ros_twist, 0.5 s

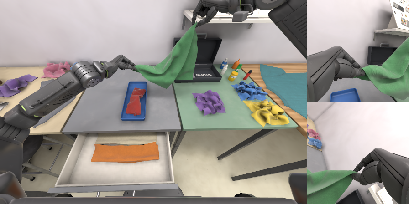R 608 -153 1159, 48 30 -82, 53 64 55, 0, tips 13 34 103, 15 45 104, 5 38 52, -9 36 47, -18 35 43. L 584 90 994, 27 -78 -56, -93 -6 -37, 0, tips 14 -36 106, 14 -46 106, 5 -38 52, -9 -36 47, -18 -35 43. Base. Head 0 49. Camera 132 0 1268, 66 0 -75, 0 -100 0

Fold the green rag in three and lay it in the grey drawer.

right_twist: {linear: {x: -0.012, y: 0.059, z: 0.059}, angular: {x: -0.46, y: -0.37, z: 0.08}}
right_gripper: {position: 0.000}
right_thumb: {thumb_x: 0.000, thumb_y: 0.000, thumb_z: 0.000}
right_index: {index_x: 0.000, index_y: 0.000, index_z: 0.000}
right_middle: {middle_x: 0.000, middle_y: 0.000, middle_z: 0.000}
right_ring: {ring_x: 0.000, ring_y: 0.000, ring_z: 0.000}
right_little: {little_x: 0.000, little_y: 0.000, little_z: 0.000}
left_twist: {linear: {x: -0.004, y: -0.062, z: -0.085}, angular: {x: -0.17, y: 0.24, z: 0.00}}
left_gripper: {position: 0.000}
left_thumb: {thumb_x: 0.000, thumb_y: 0.000, thumb_z: 0.000}
left_index: {index_x: 0.000, index_y: 0.000, index_z: 0.000}
left_middle: {middle_x: 0.000, middle_y: 0.000, middle_z: 0.000}
left_ring: {ring_x: 0.000, ring_y: 0.000, ring_z: 0.000}
left_little: {little_x: 0.000, little_y: 0.000, little_z: 0.000}
cmd_vel: {linear: {x: 0.000, y: 0.000}, angular: {z: 0.000}}
head: {pan: 0.00, tilt: 0.00}
